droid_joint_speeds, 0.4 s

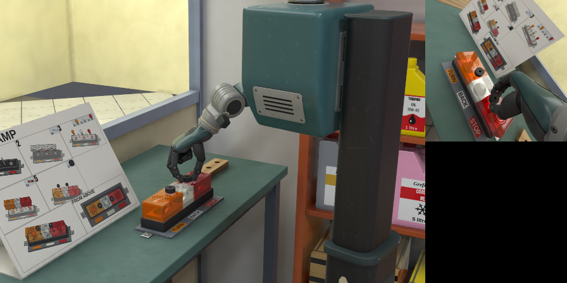R joints 54 58 -85 120 43 -44 29, 435 -94 87, -1 -1 -100, 72 69 -1, 18, tips 13 31 124, 24 64 125, 6 64 124, -10 43 56, -22 42 51. Torso joints 777. Base. Camera -527 954 636, 61 -73 -30, -77 -64 0

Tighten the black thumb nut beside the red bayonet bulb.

[-0.52, -0.51, 0.42, 0.19, -1.11, -1.63, 1.98, 0.97, 0.003, 0.001, -0.002, 0.000, 0.000, 0.000, 0.000, 0.000, 0.000, 0.000, 0.000, 0.000, 0.000, 0.000, 0.000, 0.000, 0.000, 0.000, 0.000]
